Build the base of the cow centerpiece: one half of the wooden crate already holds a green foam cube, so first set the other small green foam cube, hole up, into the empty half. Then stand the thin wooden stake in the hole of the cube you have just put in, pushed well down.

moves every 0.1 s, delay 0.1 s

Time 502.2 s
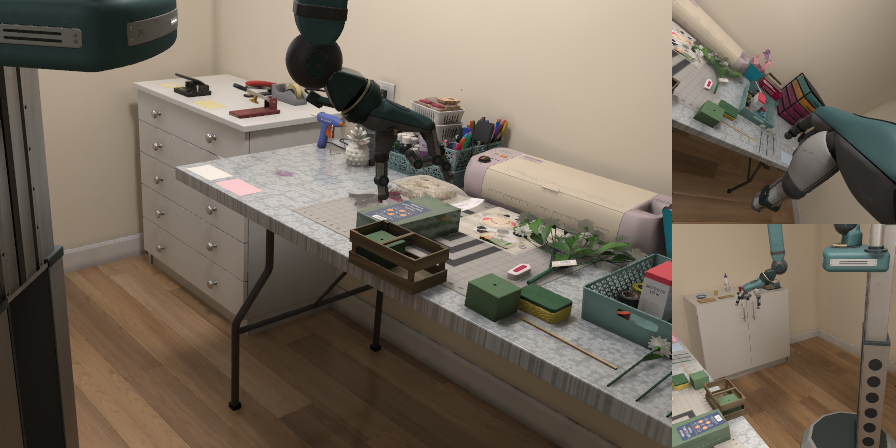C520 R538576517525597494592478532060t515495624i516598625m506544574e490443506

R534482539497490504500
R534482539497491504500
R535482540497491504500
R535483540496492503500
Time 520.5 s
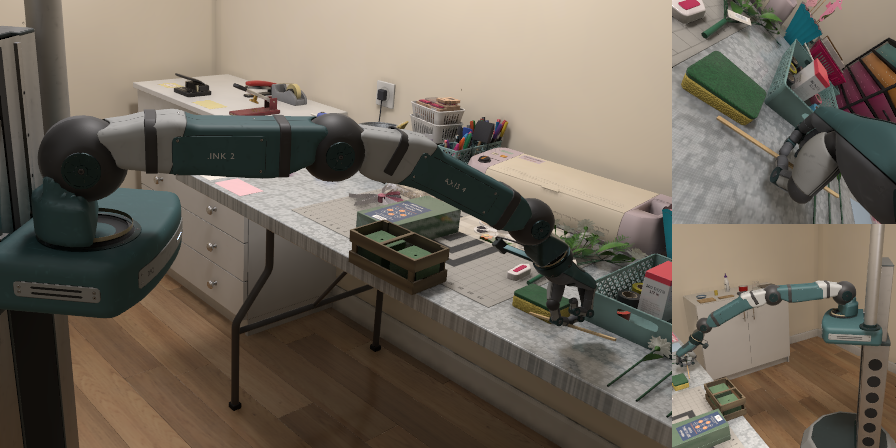C520 R611649539506599487592500540000t518537606i519553607m506544567e503566512

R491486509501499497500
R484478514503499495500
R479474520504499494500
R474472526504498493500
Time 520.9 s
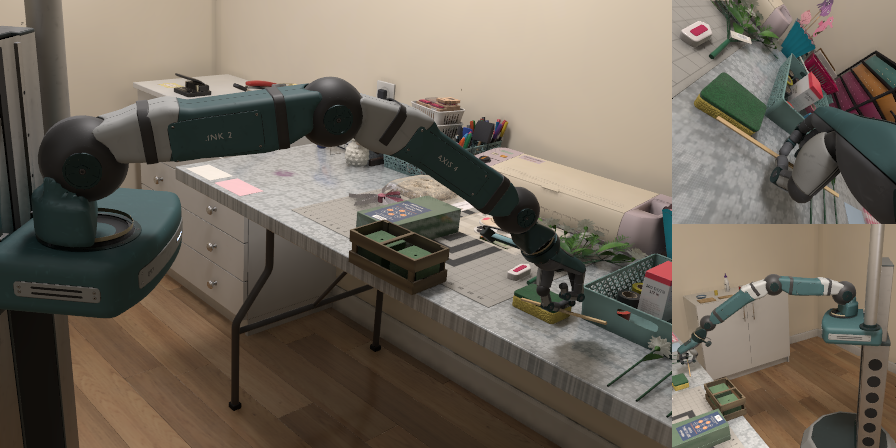C520 R605641545513599491591492542000t518537606i519553607m506544567e499548514

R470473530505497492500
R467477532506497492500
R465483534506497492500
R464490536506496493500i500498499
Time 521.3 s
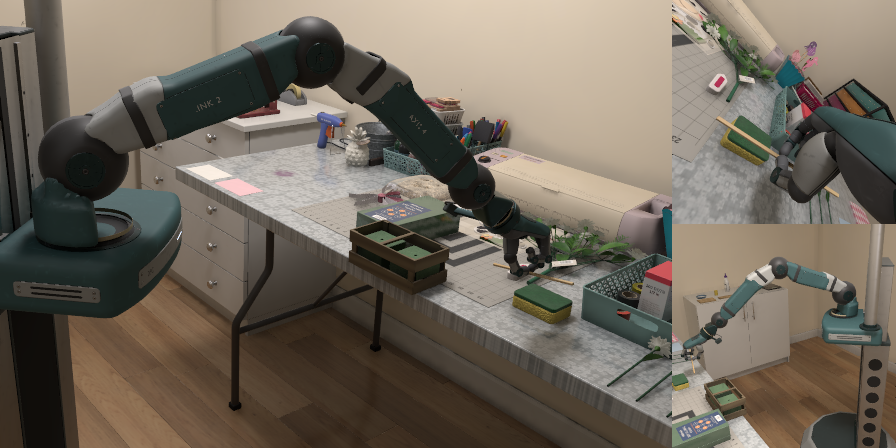C520 R592631559526597500587477544000t518537606i519553607m506544567e491531519

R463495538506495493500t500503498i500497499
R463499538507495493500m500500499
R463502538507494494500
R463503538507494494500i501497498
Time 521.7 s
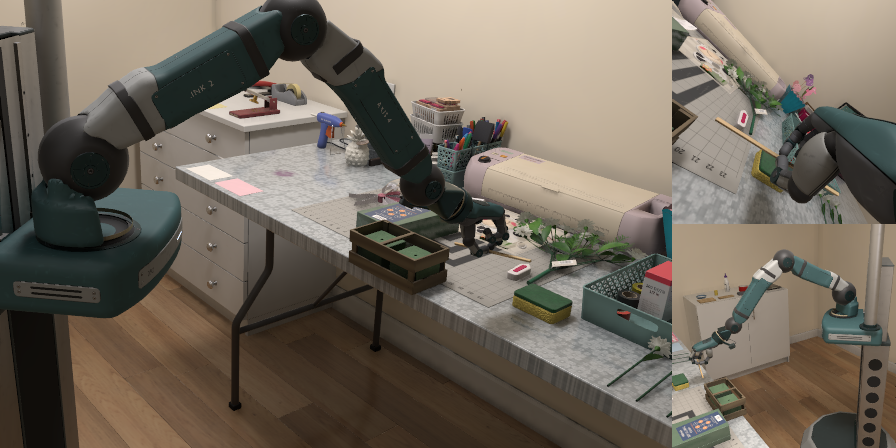C520 R577630575535593512580463548000t517537606i519553608m507544566e485525526

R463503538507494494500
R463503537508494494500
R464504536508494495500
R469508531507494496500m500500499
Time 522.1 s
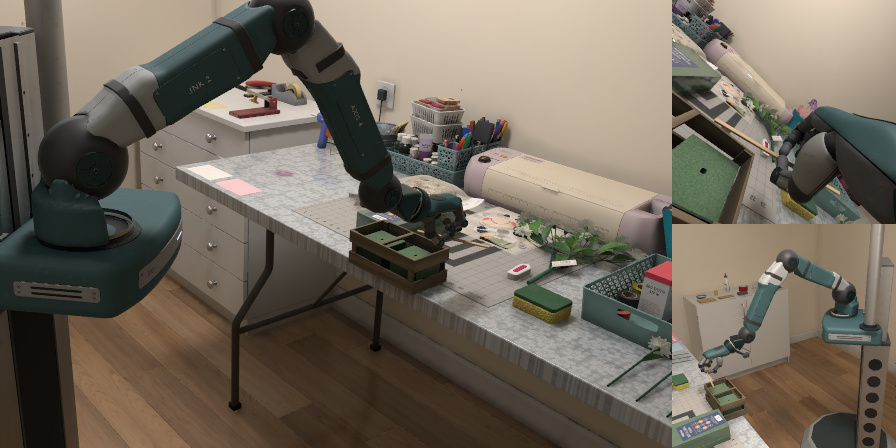C520 R563630589541588524572452550000t517537606i519553608m507544566e481525531

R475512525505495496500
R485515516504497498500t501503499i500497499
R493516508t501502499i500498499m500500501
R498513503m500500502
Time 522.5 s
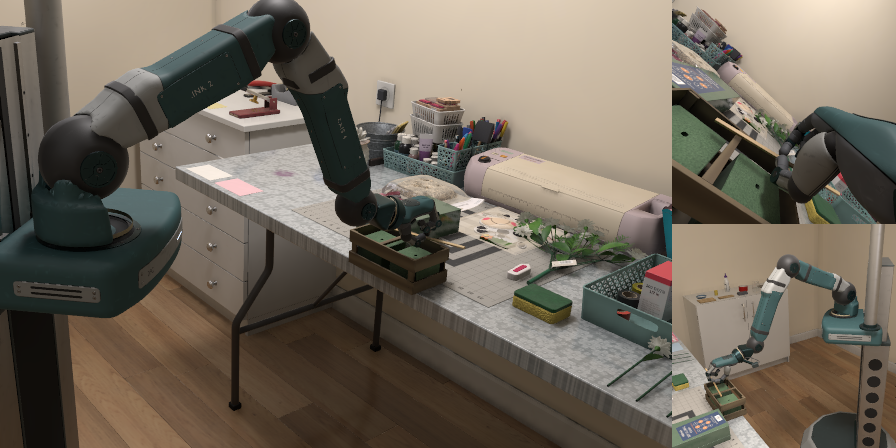C520 R554636599543584533567446550000t518537606i519553608m507544565e480531538

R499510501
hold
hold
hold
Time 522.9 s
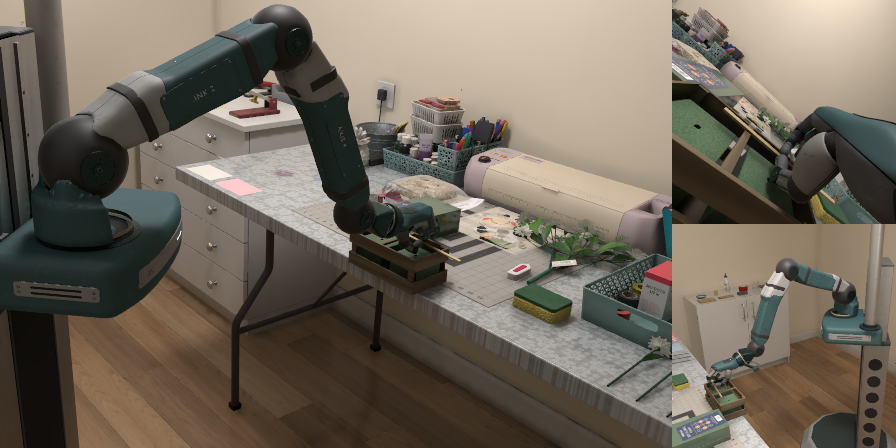C520 R554639599543584533567446550000t518537606i519553608m507544567e481532539

Rt500501500i500499500
Rt499500500i500499500
Rt500498500i500502500
Rt500495502i499504500
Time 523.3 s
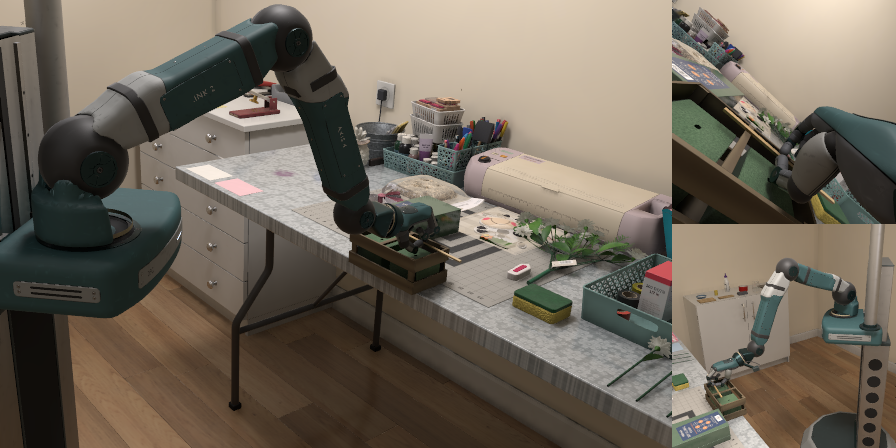C520 R554639599543584533567446550000t518537606i519554608m507544567e481532539

Rt500494501i499508499m500500502
R500500500500500499500t500497500i499507500m500499503
Ri500504500m500498504
Ri500501500m500499504
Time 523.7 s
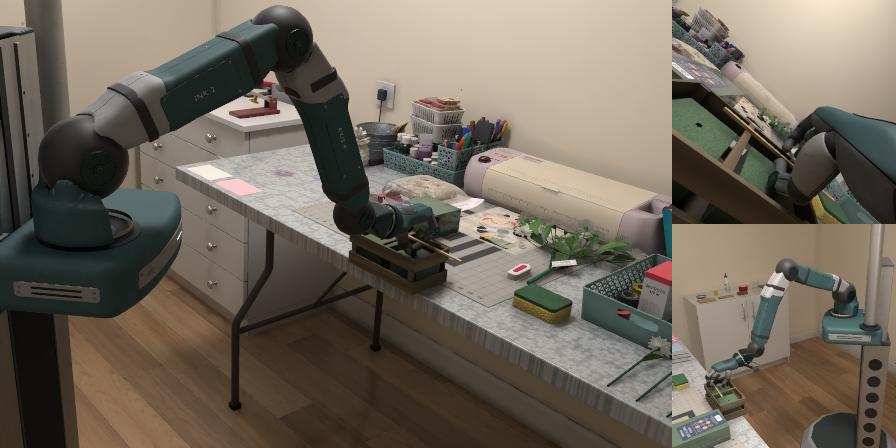C520 R554639599544584533567445550004t518533607i518561608m507543570e481533539

R499500502m500500504
R496500505500499500500
R495500506
R497500504500499500500
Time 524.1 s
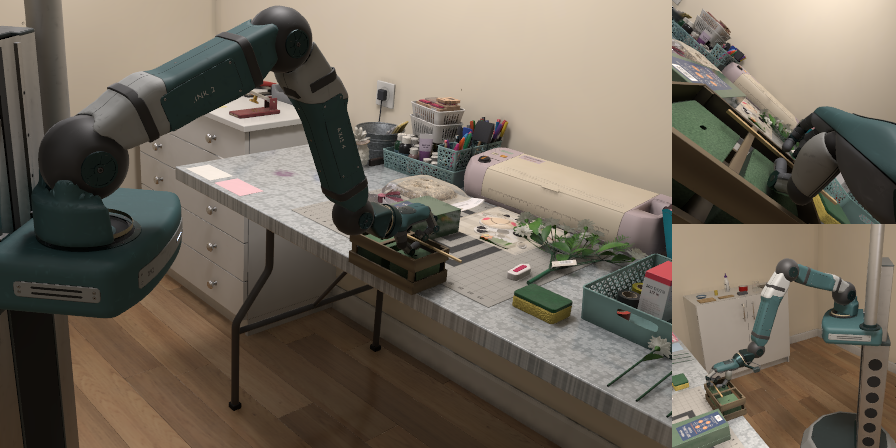C520 R553639601543584534566445551004t518533606i518561608m507543574e481533540

hold
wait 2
Rt500505500i501495500
hold
Ri500495500
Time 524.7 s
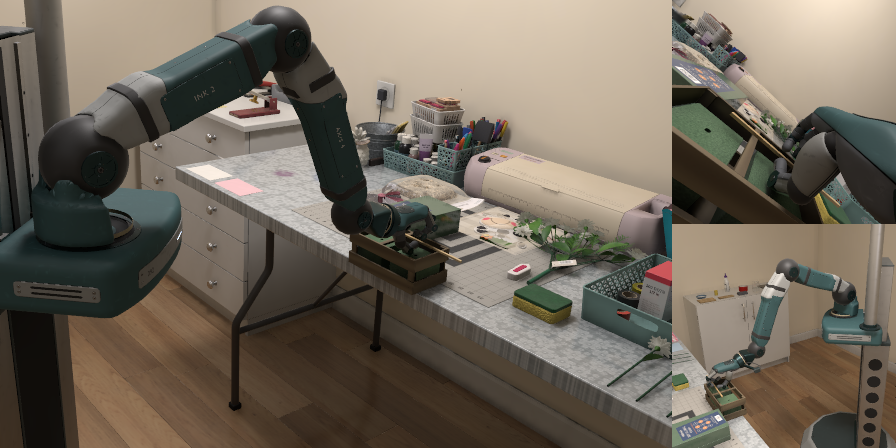C520 R552639601543584534566445551001t518535607i519559608m507543574e481533540

Ri500495500
Ri500495500
Rt500501500i501495500
Rt500498499i500499499
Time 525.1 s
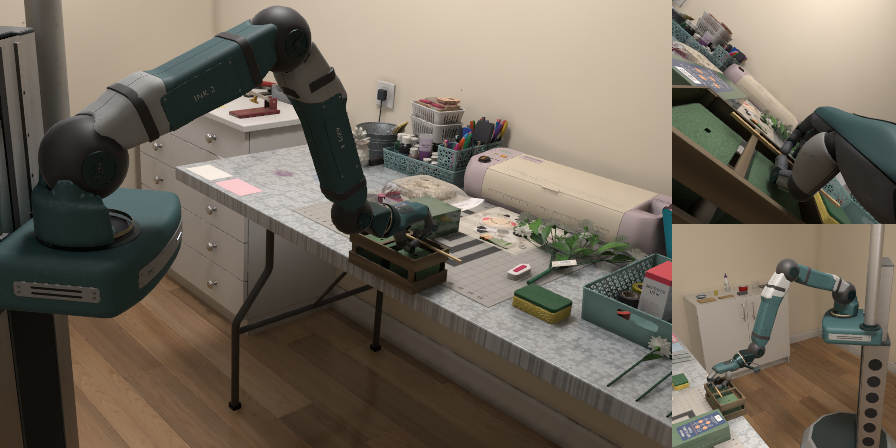C520 R553639601543584534566445551000t518537607i519554608m507543574e481533540

Rt500501498i500498498m500501499
Rt500502498m500500497
Rt500503499i500497499
R500499500m500500497
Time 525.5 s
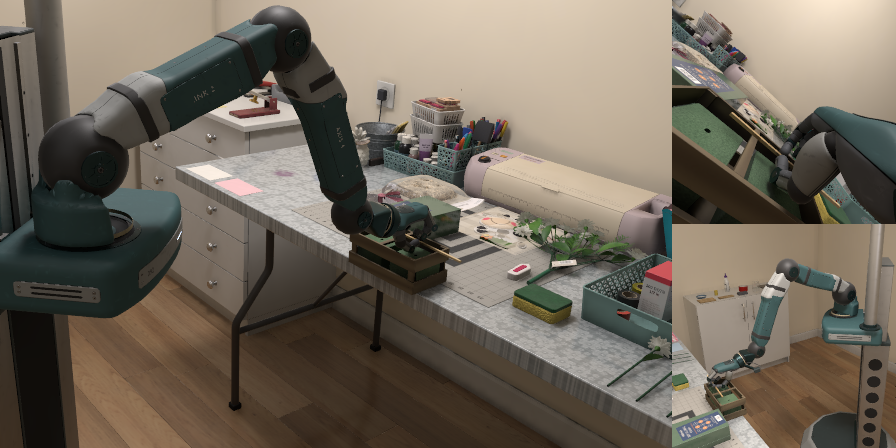C520 R552639601543584534566445551000t518537606i519553607m507543572e481533540

R500497500m500500497
R500495500t500503499m500500497
R500493500i501497499m500500497
R500491499m500500497
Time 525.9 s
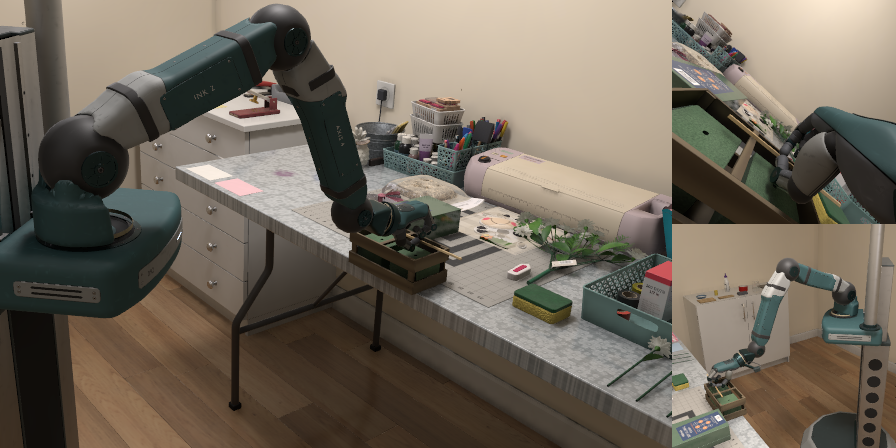C520 R552638601543584534566445551000t518537606i519553608m507543569e480531540

R500490500m500500497
R501488501502501501500
R502485501506503504500i500497498m500501498
R504482502510505506500
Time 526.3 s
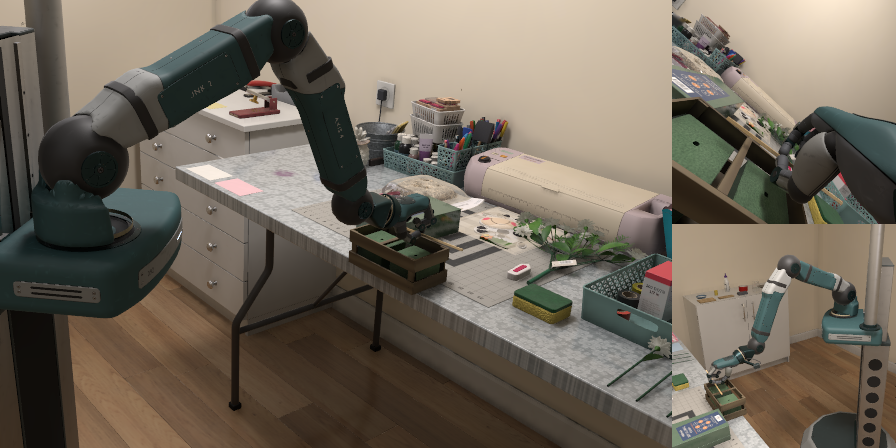C520 R553633602542584535567445549000t518537606i520552608m507543565e479528539

R504480503513506507500
R503479503515506507500
R503480503515506508500
R502482502515506508500
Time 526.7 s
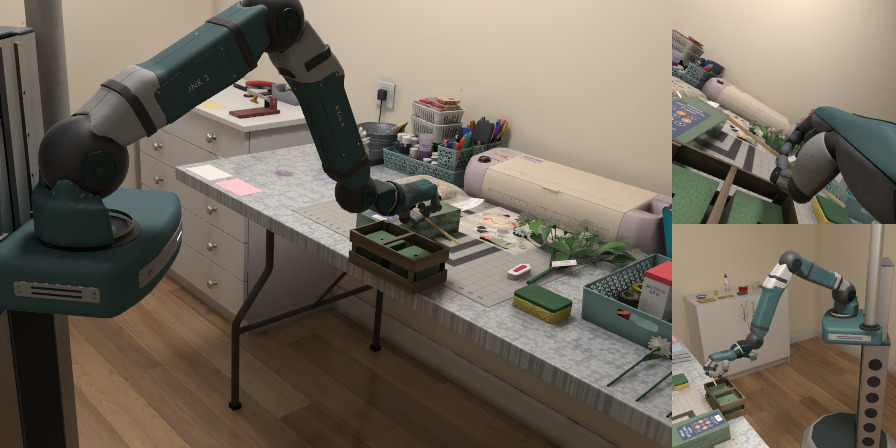C520 R554624603537580548577445532000t518537606i519552608m507544564e477524537

R502483502515505508500
R501485502515505508500
R500485502515505508500
R500486501515505507500
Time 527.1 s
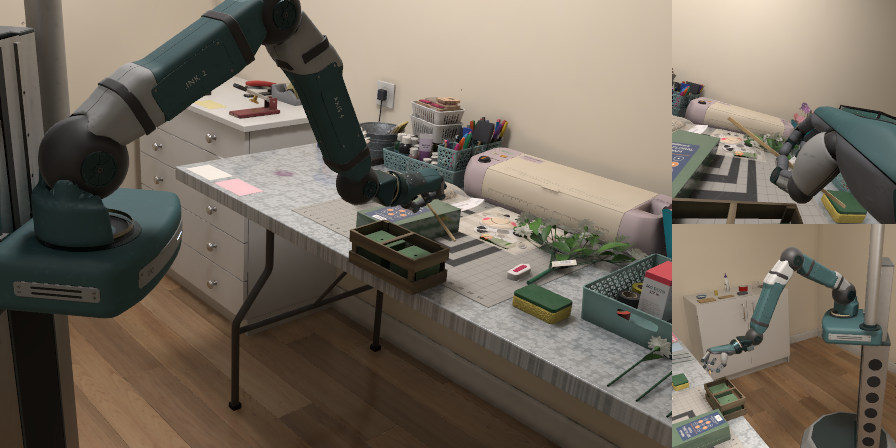C520 R554617605532571563585450514000t518537606i519552608m507544564e476521536

R499487501515504508500
R498488501515504508500
R498488500516504508500
R498488500516504508500
